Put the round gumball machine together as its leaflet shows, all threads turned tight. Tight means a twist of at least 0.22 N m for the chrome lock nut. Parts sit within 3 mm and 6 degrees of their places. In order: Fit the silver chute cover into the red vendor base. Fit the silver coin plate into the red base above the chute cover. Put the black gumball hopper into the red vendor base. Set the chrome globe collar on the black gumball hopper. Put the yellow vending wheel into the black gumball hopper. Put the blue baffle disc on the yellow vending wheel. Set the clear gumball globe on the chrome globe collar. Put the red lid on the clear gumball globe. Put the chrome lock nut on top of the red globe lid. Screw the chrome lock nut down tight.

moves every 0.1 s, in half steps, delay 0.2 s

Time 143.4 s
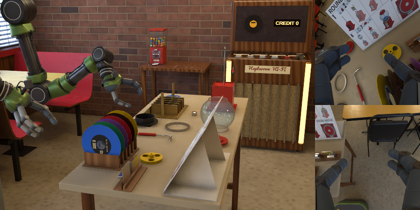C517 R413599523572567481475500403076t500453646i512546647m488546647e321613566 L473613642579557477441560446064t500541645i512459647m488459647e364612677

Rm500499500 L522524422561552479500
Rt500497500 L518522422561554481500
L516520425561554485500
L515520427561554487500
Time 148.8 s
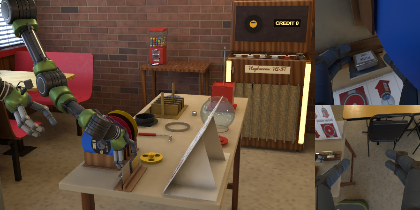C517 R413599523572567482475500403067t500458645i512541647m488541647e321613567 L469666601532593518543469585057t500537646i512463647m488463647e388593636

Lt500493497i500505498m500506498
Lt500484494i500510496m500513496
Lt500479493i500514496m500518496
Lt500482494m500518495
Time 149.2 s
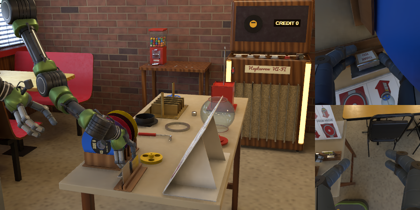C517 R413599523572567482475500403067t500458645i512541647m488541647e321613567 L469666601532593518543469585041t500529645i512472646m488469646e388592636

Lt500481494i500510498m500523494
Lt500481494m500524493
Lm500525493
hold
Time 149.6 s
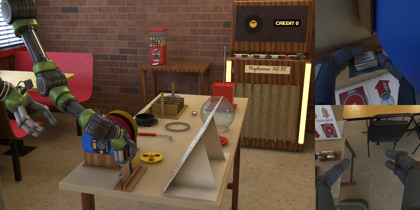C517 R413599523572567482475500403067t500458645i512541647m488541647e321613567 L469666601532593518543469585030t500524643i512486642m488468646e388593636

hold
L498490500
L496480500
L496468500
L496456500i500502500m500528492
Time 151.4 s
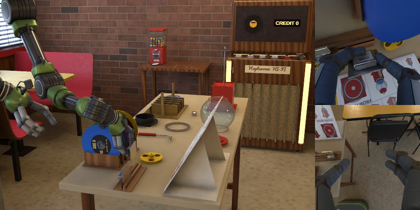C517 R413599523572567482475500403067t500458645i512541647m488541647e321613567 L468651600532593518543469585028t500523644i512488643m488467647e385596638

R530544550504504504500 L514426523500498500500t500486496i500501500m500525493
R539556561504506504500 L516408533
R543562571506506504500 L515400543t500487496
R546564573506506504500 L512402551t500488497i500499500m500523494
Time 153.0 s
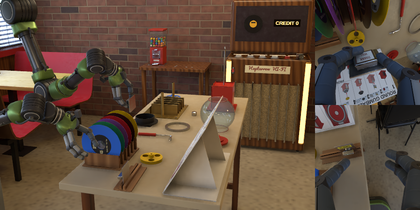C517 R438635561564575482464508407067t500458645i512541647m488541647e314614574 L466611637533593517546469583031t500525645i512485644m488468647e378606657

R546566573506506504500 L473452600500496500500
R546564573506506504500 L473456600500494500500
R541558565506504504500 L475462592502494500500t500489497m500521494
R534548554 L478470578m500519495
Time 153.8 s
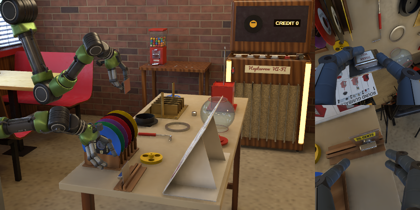C517 R451654580560578483459511409067t500458645i512541647m488541647e323614574 L459600664532593518544469584030t500525645i512486644m488468647e374609667

hold
L498498500t500488497i500501500m500521494
hold
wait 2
R498500498 L498498498t500489497
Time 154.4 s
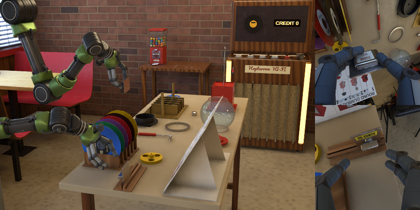C517 R451654581560578483459511409067t500458645i512541647m488541647e324613574 L459599665532593518543468585030t500525645i512486644m488468647e374609667

Lm500520495
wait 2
R506510496 Lt500490497i500499500
R516524493
R527538488
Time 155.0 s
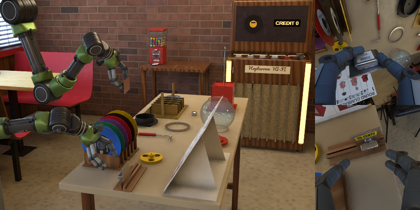C517 R451654580560578483459511409067t500458645i512541647m488541647e324613574 L459599664532593518543468585030t500525645i512486644m488468647e374609667

R533544485500498498500 Lt500489497
R535548485
R533546487 Lt500488497i500501500m500521494
R529542490
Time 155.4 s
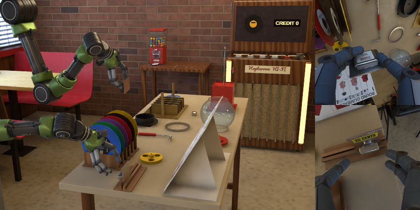C517 R455660579560578483460511409067t500458645i512541647m488541647e327613574 L459599664532593518543468585031t500525645i512485644m488468647e374609667

R525536492
R518524495
hold
hold
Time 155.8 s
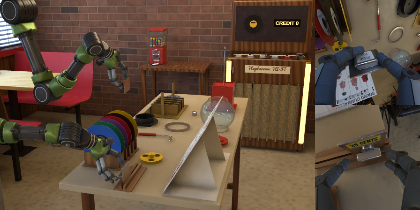C517 R460667577560578483460511409067t500458645i512541647m488541647e333612574 L459599664532593518543468585030t500525645i512486644m488468647e374609667

Lt500490497i500499500m500520494
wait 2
Rt500509500i500492500m500492500
Rt500512500i500488500m500488500 Lt500488497i500501500m500521494
Rt500512500i500488500m500488500
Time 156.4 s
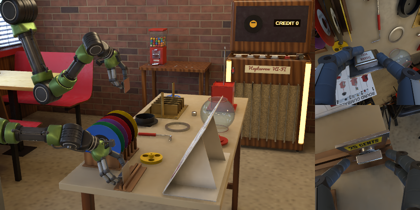C517 R461668577561578483460511409066t500458645i512541647m488541647e335612573 L459599664532593518543468585031t500525645i512485644m488469647e374609667

Rt500512500i500488500m500488500 Lm500522494
Rt500512500i500501500m500487500
Rt500504499i500496499m500497499 Lm500521494
Rt500513495i500486496m500492497
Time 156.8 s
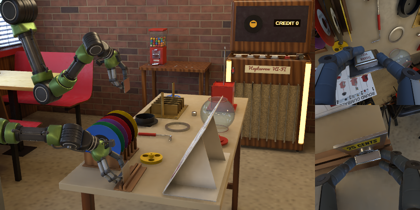C517 R461668577561578483460511409042t500471646i512531647m488527647e335612573 L459599664532593518543468585030t500525645i512486644m488469647e374609667

R498500498t500520491i500475493m500487494
Rt500524490i500473492m500484494
Rt500524491i500470492m500487496 Lt500489497i500499500m500520494
Rt500522492i500469491
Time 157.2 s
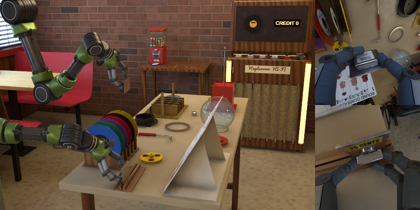C517 R461668577561578483460511409032t500475644i512533647m488516643e335612573 L459600664532593518543468585030t500525645i512486644m488469647e374609667

hold
Ri500467490m500499500
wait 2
R498486500 Lt500488497i500501500m500521494
R496472500
R496456500
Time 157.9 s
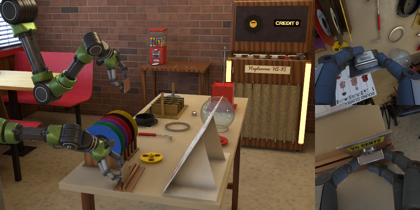C517 R461668577561578483460511409026t500477643i512534647m488506640e335612573 L459600664532593518543468585031t500525645i512485644m488469647e374609667

R494442498
R490426495
R483412489
R472412474 Lt500489497i500499500m500520494
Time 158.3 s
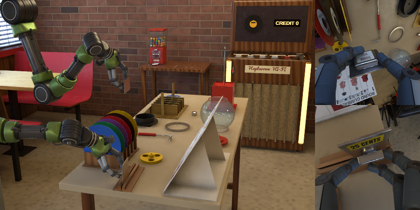C517 R461663577560578483460511409026t500477643i512535647m488506640e334612573 L459600664532593518543468585030t500525645i512486644m488469647e374609667

R459418459
R448426446
R443430440
R441432438
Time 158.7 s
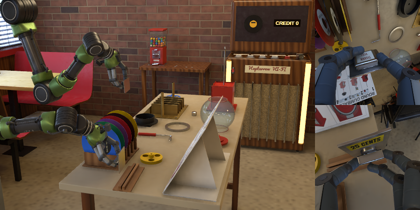C517 R458650574561578483460511409026t500477643i512535647m488506640e330613573 L459600664532593518543468585030t500525645i512486644m488469647e374609667

R441434436t500520493
R439434436
R439434436 Li500501500m500521494
R439434436
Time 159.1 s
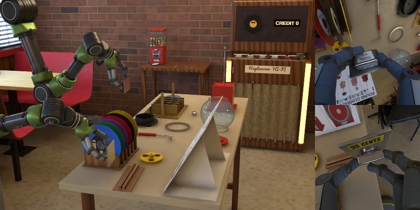C517 R449640564561578484460512409026t500477643i512535647m488506640e324613572 L459599664532593518543468585031t500525645i512485644m488469647e374609667

R439436436
R441434434
R441436436
R439436436
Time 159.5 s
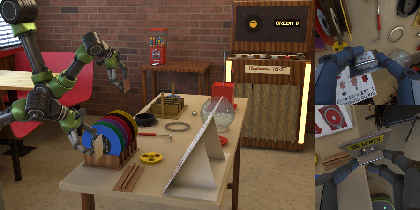C517 R440630554561578483460512409026t500477644i512535647m488506640e320614572 L459599664532593518543468585030t500525645i512486644m488469647e374609667

R439436436500498500500
R439434436
R441434436
R441434436
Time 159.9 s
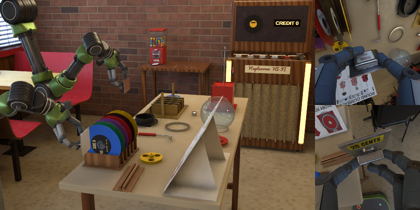C517 R431620544561578484461512409026t500477644i512535647m488506640e319614571 L459599664532593518543468585030t500525645i512486644m488469647e374609667

R441434436
R439434436
R441436438
R446442444
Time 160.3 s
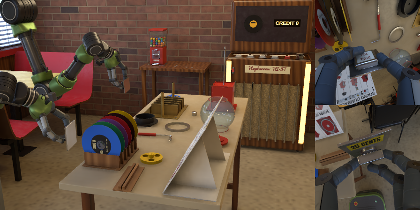C517 R423610533561578484461512409026t500477644i512535647m488506640e321614569 L459599664532593518543468585030t500525645i512486644m488469647e374609667

R455450455 Lt500490497i500499500
R470466470
Rt500519494i500466489
Lt500489497
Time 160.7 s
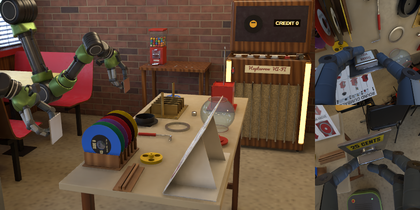C517 R415602524561578484461512409026t500477644i512535647m488506640e324613564 L459599664532593518543468584030t500525645i512486644m488469647e374609667

Lt500488497i500501500
Lm500522494
hold
B500501500
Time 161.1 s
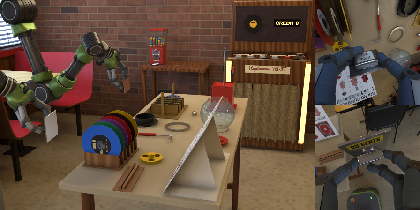C517 R413599522561578484461512409026t500477644i512535647m488506640e325613562 L459599664532593518543468584030t500525645i512486644m488469647e374609667

B501503501
B503508502
B505514503
R500498506 B507520504
Lt500489497i500499500m500521494 B509526506
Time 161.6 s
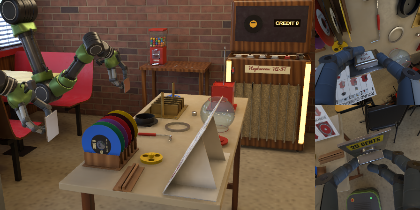C517 R414599523561578484461512409026t500477644i512535647m488506640e326613564 L459599665532593519543468585030t500525645i512486644m488469647e374609668

B512531507
B514536508
B515541509
B516546510
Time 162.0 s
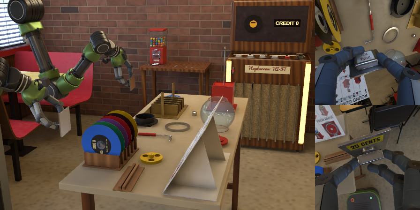C517 R422600534561578485463512408026t500477644i512535647m488506640e334613573 L465599677532593519542468585030t500525645i512486644m488469647e381609678

B518550511
B519554512
B521558513
B522562513
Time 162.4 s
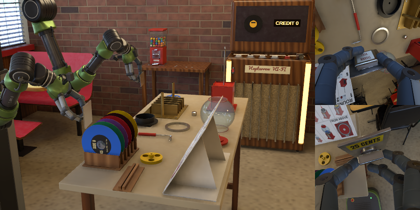C517 R437600553562578487466512407026t500477644i512535647m488506640e348613589 L476599697531593520539468586031t500525645i512485644m488469647e391609696

B523564514
B523567515
B524569516
R496496502 B525570516
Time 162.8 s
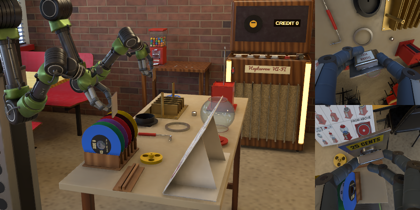C517 R456600579562578489469512406026t500477644i512535647m488506640e365613613 L490599725530593521536468588031t500525645i512485644m488469647e405609721

B525571516
B525572516
B525572515
B526571515
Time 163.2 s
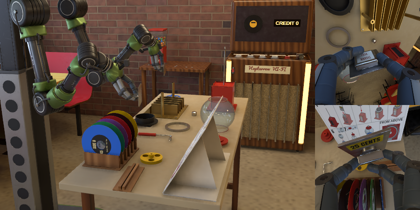C517 R477599611562578492474512404026t500477644i512535647m488506640e385613640 L504599758529593523532468589031t500525645i512485644m488469647e419609750

B525570516
B524569516
B524567515
B523564514
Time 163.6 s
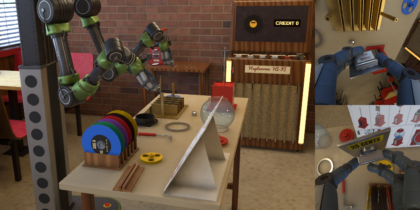C517 R497599645563578495478512403026t500477644i512535647m488506640e404613669 L517599793528593524527468591031t500525645i512485644m488469647e433609781

B522562513
B521559513
B520555512
B518551512
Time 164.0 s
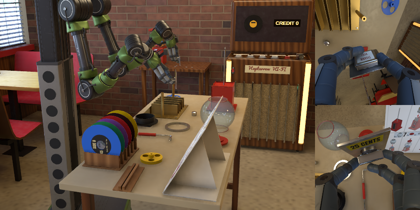C517 R514599676563578498482511402026t500477644i512535647m488506640e419613696 L527600825527593525524469592031t500525645i512485644m488469647e444609809

B516547510
B515542509
B513536508
B512531507
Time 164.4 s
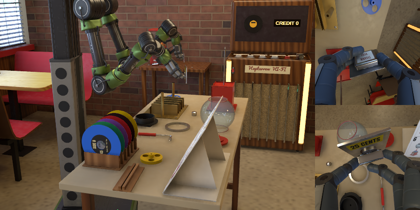C517 R526599702563578500485511402026t500477644i512535647m488506640e431613719 L535600851526593526520469593031t500525645i512485644m488469647e452609832

B510526506
B508521505
B505515504
B503509502
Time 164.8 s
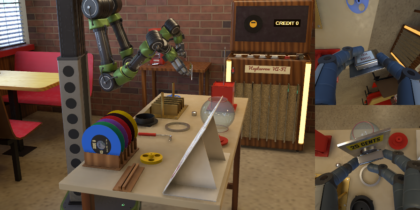C517 R534599718563578501487511401026t500477644i512535647m488506640e438613733 L539600868526593526519469593031t500525645i512485644m488469647e456609847

hold
hold
hold
hold
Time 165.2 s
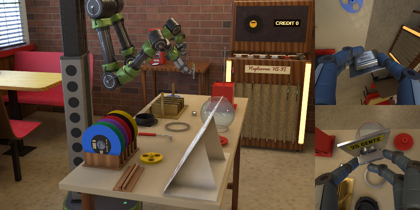C517 R536599724563578501488511401026t500477644i512535647m488506640e440613738 L540600873526593526518469593031t500525645i512485644m488469647e458609851

hold
hold
hold
Rt500518494i500466488
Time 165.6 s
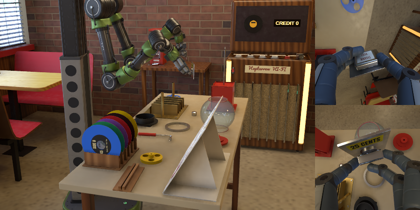C517 R536600722563578502488512401026t500477644i512535647m488506640e440613737 L540599872526593527518468593031t500525645i512485644m488469647e458609851

hold
hold
hold
hold
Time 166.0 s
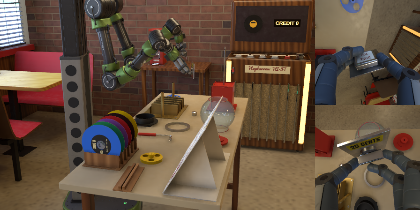C517 R536599723563578502488512401027t500477644i512534647m488506640e440613737 L540599872526593527518468593031t500525645i512485644m488469647e458609851

L507506485500502500500
L516514469498506500500
L526524450498508500500
L531530437498510500500
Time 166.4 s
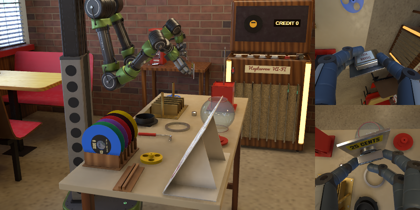C517 R536599723563578502488512401027t500477644i512534647m488506640e440613737 L541600871526593527518468593031t500525645i512485644m488469647e458609851

L535534431498512500500
L537534429498512500500
L539534429498512500500
L539534429498512500500
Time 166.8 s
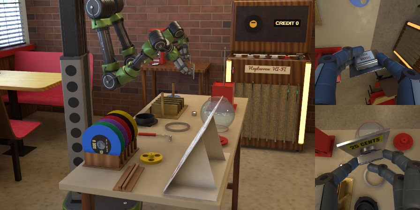C517 R536600723563578502488512401027t500477644i512534647m488506640e440613737 L546605862527593524523469592031t500525645i512485644m488469647e459609849

L539536429498512500500
L537536429496512502500
L537536429496514502500
L539534429496514500500
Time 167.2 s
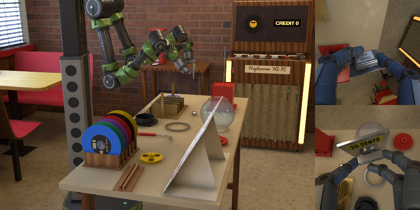C517 R536599723563578502488512401027t500476644i512534647m488506640e440613737 L553611851528594522529470591031t500525645i512485644m488469647e461608846

L539536429498514500500
L539534429498512500500
L537534429498512500500
L537534429498512500500
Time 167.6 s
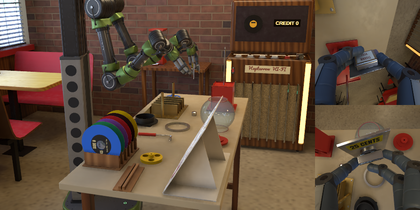C517 R536599723563578502488512401027t500476644i512534647m488506640e440613737 L560617838528594519537471589031t500525645i512485644m488469647e465606841

L539534429498512500500
L539536431498512500500
L543534435496510500500
L548534442496510500500
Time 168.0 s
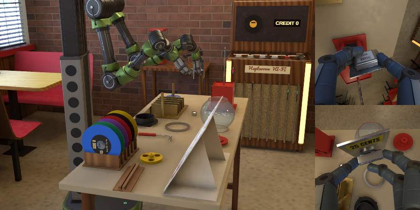C517 R536600723563578502488512401027t500476644i512534647m488506640e440613737 L566622829529594517541472587031t500525645i512485644m488469647e468604838

L551528456
L548522470
L533514485500502500500
hold
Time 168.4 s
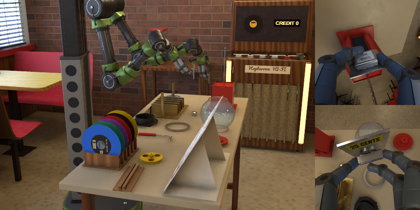C517 R536600723563578502488512401027t500476644i512534647m488506640e440613737 L573628820529595514546473585031t500525645i512485644m488469647e473600834

hold
hold
hold
hold
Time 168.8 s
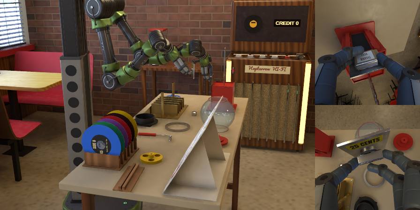C517 R536600723563578502488512401027t500476644i512534647m488506640e440613737 L577629818529595514546473585031t500525645i512485644m488469647e476598833

L502500500498500496500
L504500500498500494500
L506502502498502494500
L506502502498502494500
L504502502
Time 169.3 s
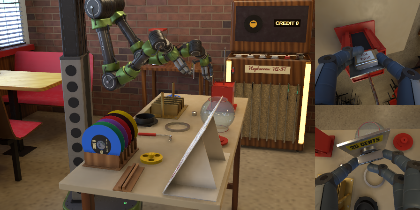C517 R536600723563578502488512401027t500476644i512534647m488506640e440613737 L577629818530594514546473585031t500525645i512485644m488469647e476598833

L502504502498500496500
L500506502
L498510502t500488497i500501500m500522494
L498512502
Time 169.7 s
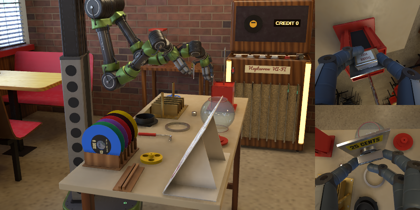C517 R536599723563578502488512401027t500476644i512534647m488506640e440613737 L578630818532594513546473585031t500525645i512485644m488469647e476598833

L498512502
hold
hold
hold
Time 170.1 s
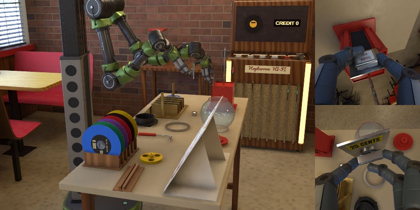C517 R536599723563578502488512401027t500476644i512534647m488506640e440613737 L578631818533594512546473585030t500525645i512486644m488469647e475599833

hold
L498514500500500496500t500489497i500499500m500521494
L498528500500500494500
L498552500
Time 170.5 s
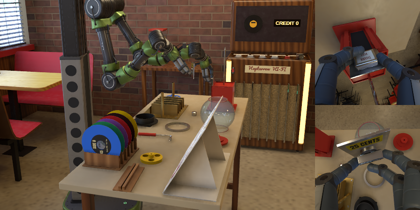C517 R536599723563578502488512401027t500476644i512534647m488506640e440613737 L578632818533594512546473585030t500525645i512486644m488469647e475599834

L500568502
L500580502
L500588500
L500610500t500482495i500503499m500520496
